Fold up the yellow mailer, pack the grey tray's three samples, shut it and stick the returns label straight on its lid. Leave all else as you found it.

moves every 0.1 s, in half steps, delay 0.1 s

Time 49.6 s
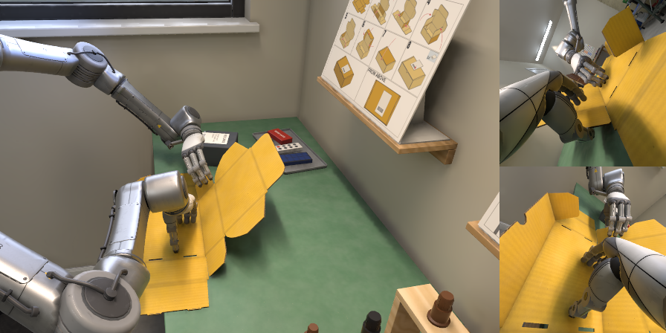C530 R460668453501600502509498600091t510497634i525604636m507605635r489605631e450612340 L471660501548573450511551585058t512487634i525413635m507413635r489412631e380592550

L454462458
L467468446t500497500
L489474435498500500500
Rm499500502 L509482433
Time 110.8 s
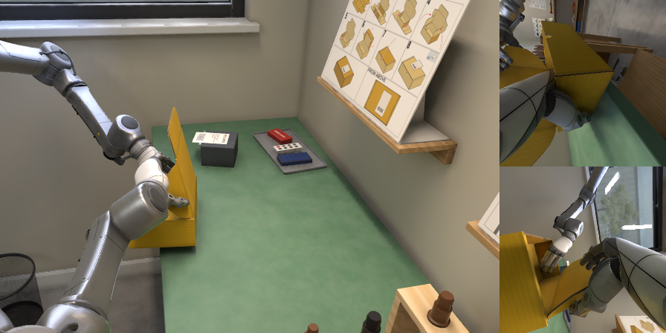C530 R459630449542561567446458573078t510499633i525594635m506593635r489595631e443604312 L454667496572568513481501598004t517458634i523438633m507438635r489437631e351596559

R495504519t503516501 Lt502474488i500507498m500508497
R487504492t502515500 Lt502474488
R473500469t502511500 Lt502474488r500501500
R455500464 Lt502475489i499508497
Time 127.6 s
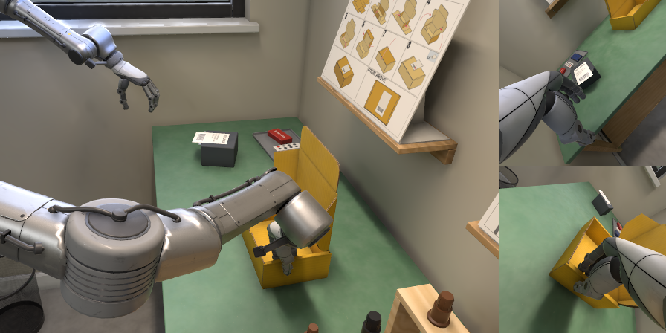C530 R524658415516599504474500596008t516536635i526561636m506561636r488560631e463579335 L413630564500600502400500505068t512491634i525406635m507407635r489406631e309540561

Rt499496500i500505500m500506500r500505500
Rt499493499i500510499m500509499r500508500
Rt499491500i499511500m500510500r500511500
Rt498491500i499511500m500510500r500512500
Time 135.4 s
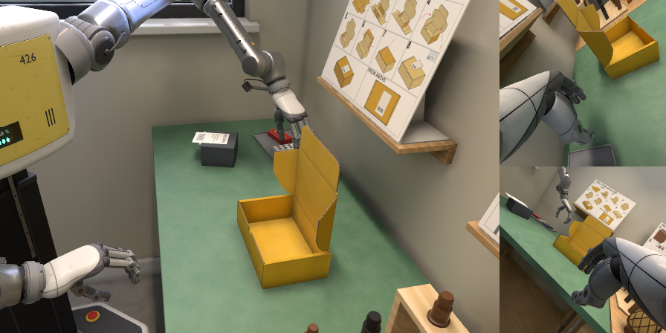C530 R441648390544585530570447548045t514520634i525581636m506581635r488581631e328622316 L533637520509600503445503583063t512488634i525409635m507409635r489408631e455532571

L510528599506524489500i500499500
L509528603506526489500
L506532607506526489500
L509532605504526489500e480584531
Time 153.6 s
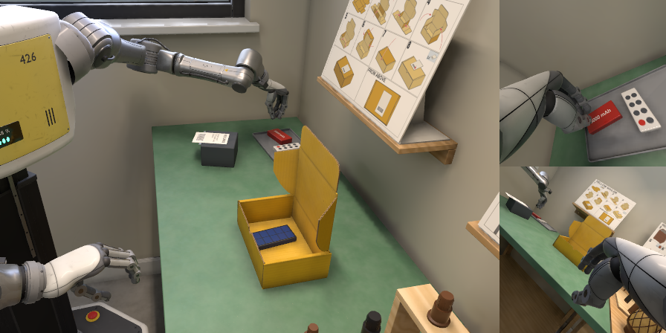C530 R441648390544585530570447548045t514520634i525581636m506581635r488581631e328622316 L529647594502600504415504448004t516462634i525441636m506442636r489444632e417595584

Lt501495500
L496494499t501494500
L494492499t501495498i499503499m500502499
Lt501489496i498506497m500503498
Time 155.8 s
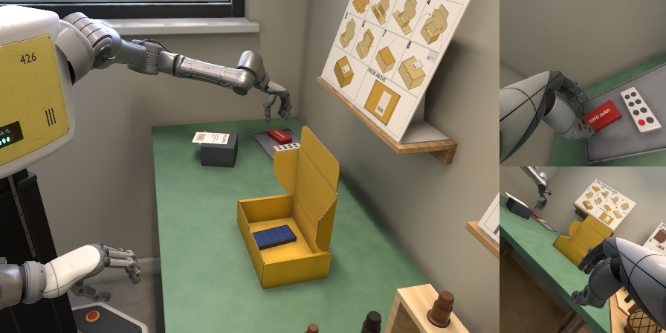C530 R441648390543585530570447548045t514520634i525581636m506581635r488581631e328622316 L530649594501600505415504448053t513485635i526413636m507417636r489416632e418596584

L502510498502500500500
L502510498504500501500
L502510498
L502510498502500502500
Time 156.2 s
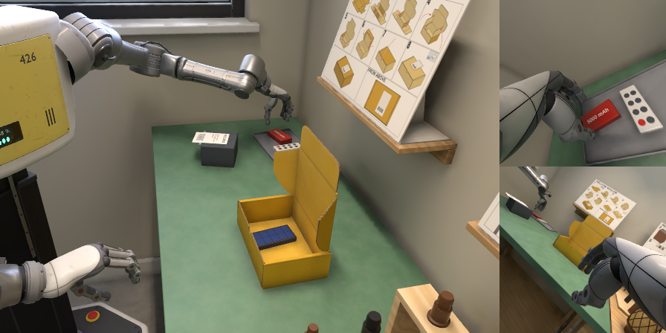C530 R441648390544585530570447548045t514520634i525581636m506581635r488581631e328622316 L531652594500600507414504448060t512487634i525411636m507411636r489411632e420597583

L504510499502500502500
L504510499504500501500
L502510498
L502508500502500500500
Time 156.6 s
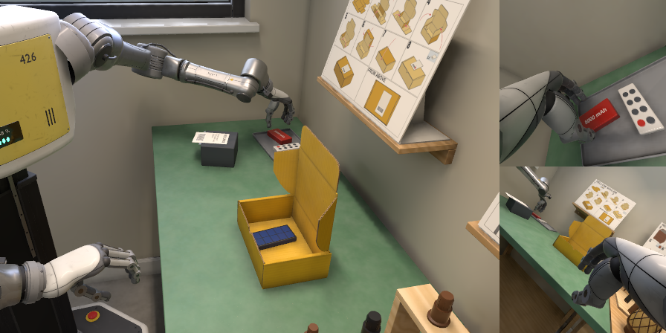C530 R441648390543585530570447548045t514520634i525581636m506581635r488581631e328622316 L532655594499600509414504448060t512487634i525411636m507411636r489411632e422598582

L502510498502500502500
L502510498504500503500
L504510499
L504510499502500500500
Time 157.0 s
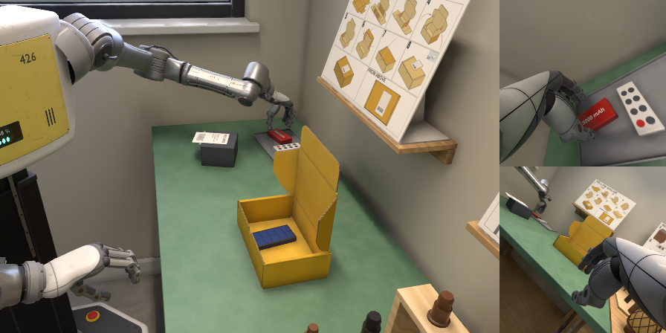C530 R441648390544585530570447548045t514520634i525581636m506581635r488581631e328622316 L533657594498599510414503448060t512487634i525411636m507411636r489411632e423599581

L502510498502500500500
L500516500
L500526500502500500500
L498532500
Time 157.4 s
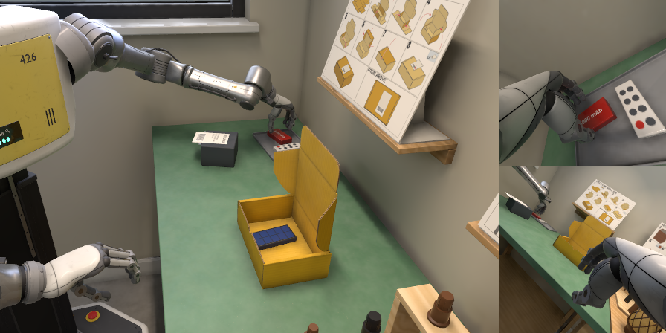C530 R441648390544585530570447548045t514520634i525581636m506581635r488581631e328622316 L534660594497599512414504448060t512487634i525411636m507411636r489411632e425601580

L498532500
L496524499
hold
hold
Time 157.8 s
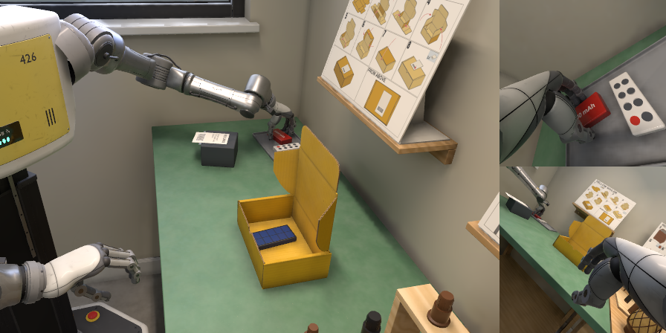C530 R441648390543585530570447548045t514520634i525581636m506581635r488581631e328622316 L534667594497599512414503448060t512487634i525411636m507411636r489411632e425605578

hold
L498498500t501497500i500502500m500502500r500502500
Lt501494500i500505500m500505500r500505500
L498500500m500505500
Li500505500m500506500r500505500
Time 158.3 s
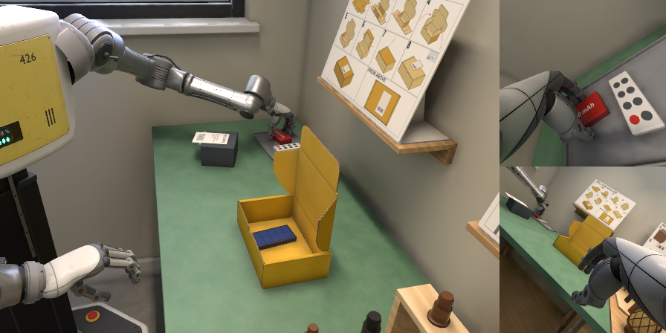C530 R441648390544585530570447548045t514520634i525581636m506581635r488581631e328622316 L534667594497599512414504448054t513484634i525415636m507414636r489414632e425605578

Lt501496500i500506500m500506500r500505500
Lt501496500i500506500m500506500r500506500
Lt501495500i500506500m500506500r500506500
Lt500495499i500503499m500501499r500506500
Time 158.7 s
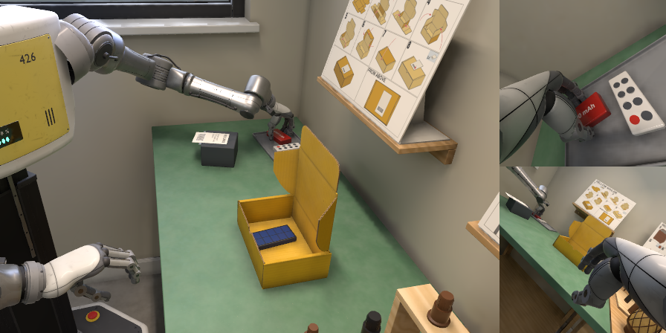C530 R441648390544585530570447548045t514520634i525581636m506581635r488581631e329622316 L534667594497599512414503449047t513484634i525421636m507421636r489421632e426605578

Lt501485498i499506499m500502499r500502499
Lt502476495i499510497m500504498r500504499
L498500498t502474495i499511497m500506498
Lt502474495i499513497m500507498r500504499
Lt502475495
Lt502475495
L498496500t502475495
L498480500t502475495e499486508
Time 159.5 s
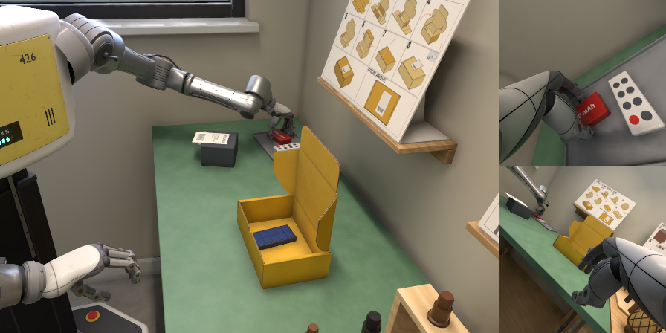C530 R441648390544585530570447548045t514520634i525581636m506581635r488581631e329622316 L534668594496599512414503449045t513483634i525422635m507421635r489421631e426605578

L498460500t502475495e496474513
L490440500497500495500t502475495
L480430501493500495500t502475495
L469420501489500494500t502475495
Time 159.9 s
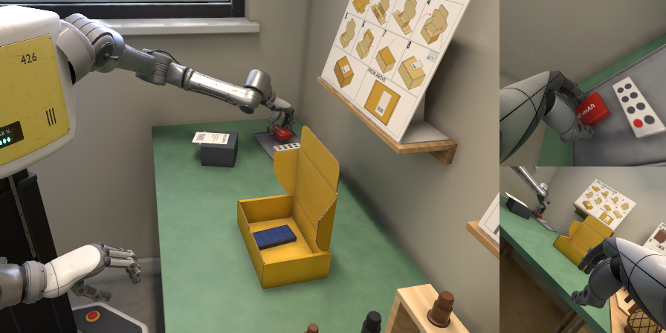C530 R441648390543585530570447548045t514520634i525581636m506581635r488581631e328622316 L533661594498599512414504448045t513482634i525422635m507421635r489421631e424601580

L465420500487500492500t502475495
L476446500491500494500t502475495
L490478500t502475495
Lt502475495
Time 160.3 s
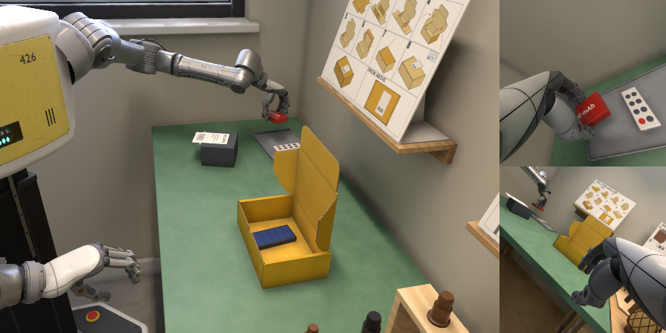C530 R441648390544585530570447548045t514520634i525581636m506581635r488581631e328622316 L528647594503600504415505448045t513482634i525422635m507421635r489421631e416595584

Lt502475495
L497496495500504500500t502475495
L497494479500516500500t501475495
L498492461502530500500t501475495
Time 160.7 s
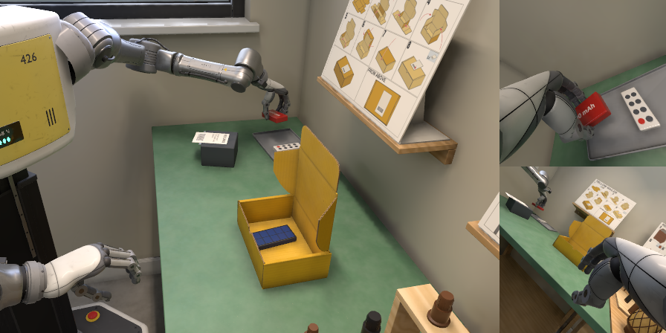C530 R441648390543585530570447548045t514520634i525581636m506581635r488581631e328622316 L528647594503600504414504449045t513482634i525422635m507421635r489421631e416594585

L502492454502538498500t501475495e492476509
L502492452502538498500t501475495e494472509
L502492452502538498500t501475495
L502492452500538498500t501475495
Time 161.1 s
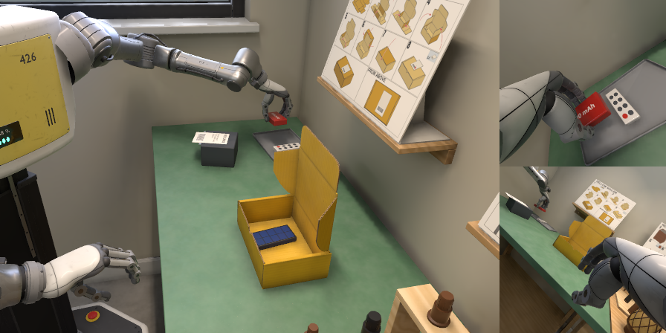C530 R441648390543585530570447548045t514520634i525581636m506581635r488581631e328622316 L529646585504600505404505471045t513482634i525422635m507421635r489421631e414590586

L502492452500540498500t501475495
L502492454502540500500t501475495
L502492452502540500500t501475495
L502492452502538498500t501475495
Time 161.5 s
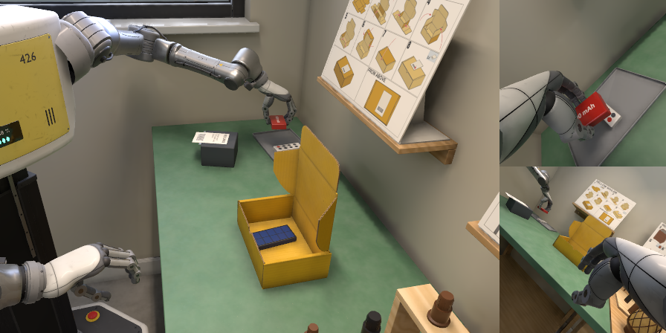C530 R441648390544585530570447548045t514520634i525581636m506581635r488581631e328622316 L530645576506600505400506499045t513482634i525422635m507421635r489421631e415584588

L502492452500538498500t501475495
L500492453500538500500t501475495
L502490452502540500500t501475495
L499492449502538498500t501475495
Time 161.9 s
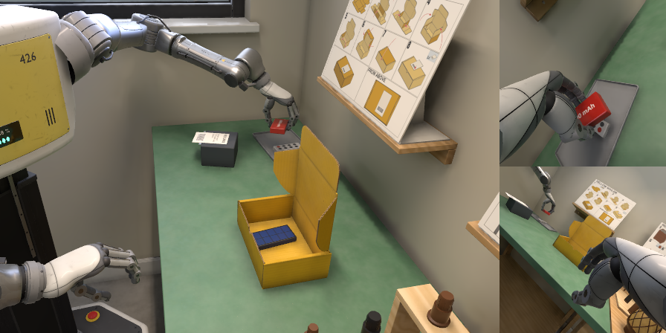C530 R441648390544585530570447548045t514520634i525581636m506581635r488581631e328622316 L531644566508600505404506527045t513482634i525422635m507421635r489421631e419576589

L484494436502538498500t501475495
L468494424500536500500t501475495e508468501
L454494411500534500500t501475495e500476502
L445494403502532500500t501475495e496490501
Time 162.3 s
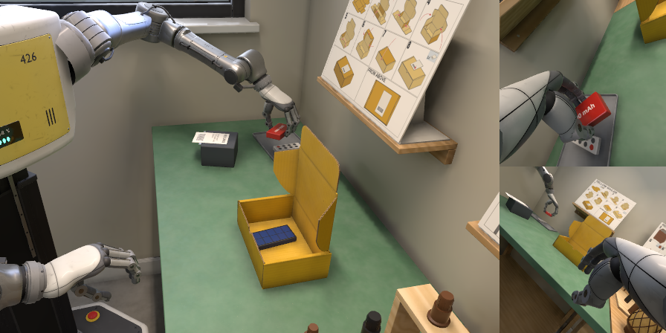C530 R441648390543585530570447548045t514520634i525581636m506581635r488581631e328622316 L528643553510599504415506552045t513482634i525422635m507421635r489421631e423568589

L442494401502532500500t501475495e496492501
L442496401500532500500t501475495e502490500
L444498401500532500500t501475495
L444498401500532500500t501475495
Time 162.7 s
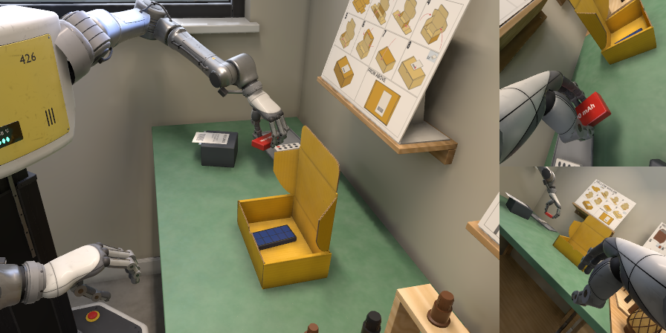C530 R441648390544585530570447548045t514520634i525581636m506581635r488581631e328622316 L518643535511599504428505569045t513482634i525422635m507421635r489421631e422566589

L444496399500534500500t501475495
L442496399500534500500t501475495
L444496401502532500500t501475495
L450496400502528500500t501475495
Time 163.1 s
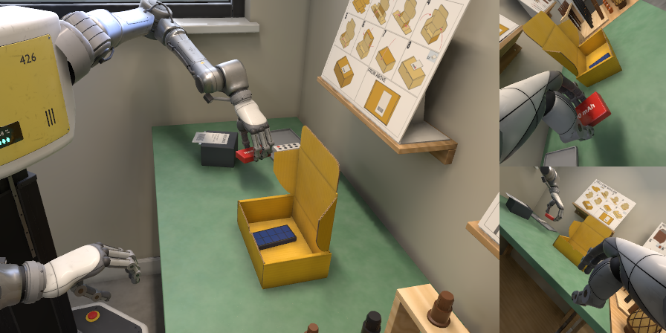C530 R441648390544585530570447548045t514520634i525581636m506581635r488581631e329622316 L506643512512599502449505586045t513482634i525422635m507421635r489421631e426566588

L471496396500520500500t501475495
L494496391498512500500t501475495
L511496390t501475495e578588457
L517496389t501475495
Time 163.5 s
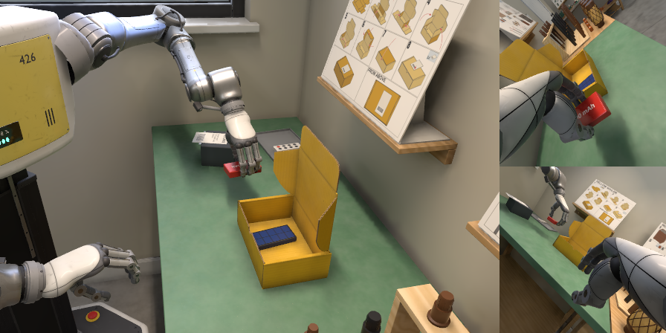C530 R441648390544585530570447548045t514520634i525581636m506581635r488581631e329622316 L499643490513599502462503592045t513482634i525422635m507421635r489421631e438573584

L523496388t501475495
L529496391t501475495
L538496395t500475495
L546498398t500475495
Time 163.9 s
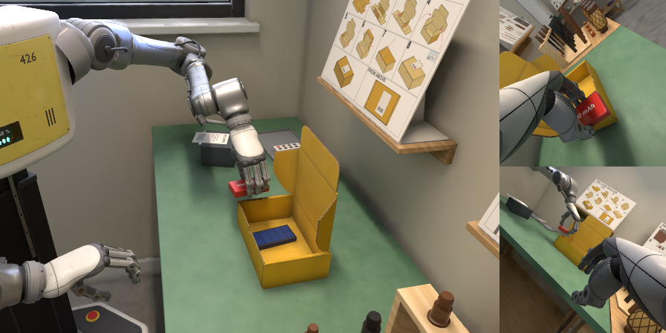C530 R441648390544585530570447548045t514520634i525581636m506581635r488581631e328622316 L504643470512599501463503593045t513482634i525422635m507421635r489421631e455593571

L552498399t500475495
L553498402t500475495
L551498401t500475495
L548506409t500475495
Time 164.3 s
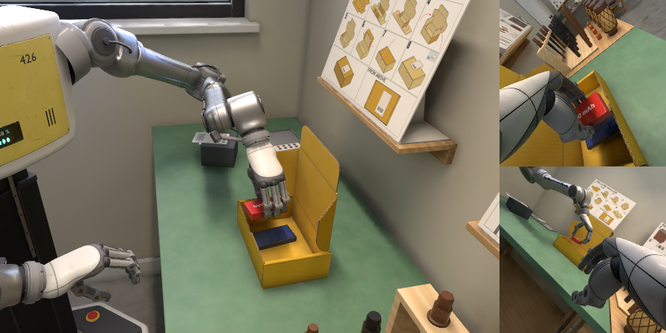C530 R441648390544585530570447548045t514520634i525581636m506581635r488581631e328622316 L515643446512599501463504593045t513483634i525422635m507421635r489421631e471606551

L537538437t500475495
L523572470t500475495m499506499
L511590494t500475495
L506588503t500475495
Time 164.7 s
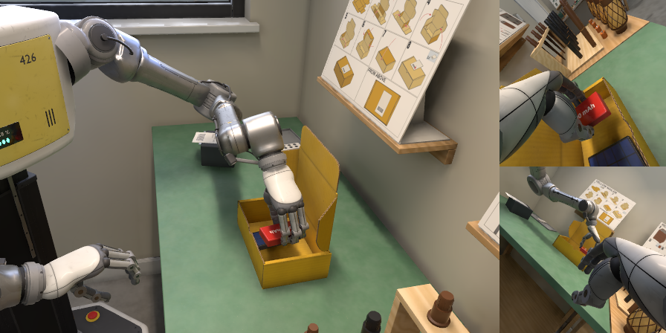C530 R441648390544585530570447548045t514520634i525581636m506581635r488581631e328622316 L523649432512599501463503593045t513483634i525422635m507421635r489421631e477614536

L501572504t500475495
L499548504t500475495
L499524504t500475495
Lt500475495
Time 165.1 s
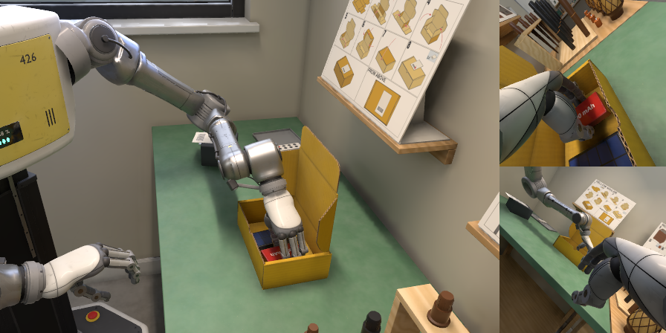C530 R441648390544585530570447548045t514520634i525581636m506581635r488581631e328622316 L524665432512599501463504593045t513483634i525422635m506421635r489421631e472620534

Lt500475495
Lt500475495
Lt500475495
Lt500475495
L498498502t500475495
L500498502t500475495
L500498502t499475495
Lt499475495
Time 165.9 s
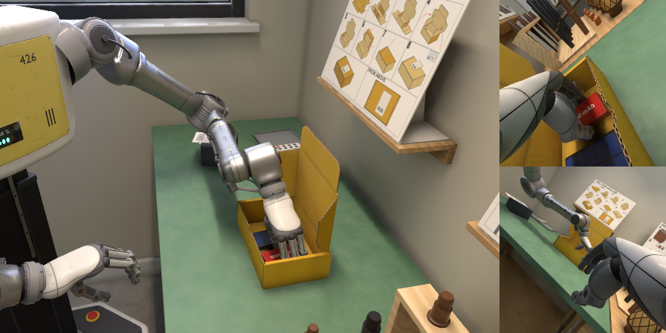C530 R441648390544585530570447548045t514520634i525581636m506581635r488581631e328622316 L524668432513599501463504593045t513483634i525422635m506421635r489421631e472621535

L498498502t499475495
Lt499475495i499512498
Lt499487498i500506499m500503499r500502499
Lt500501500i500501500m500501500r500501500
Li500499500m500499500r500499500
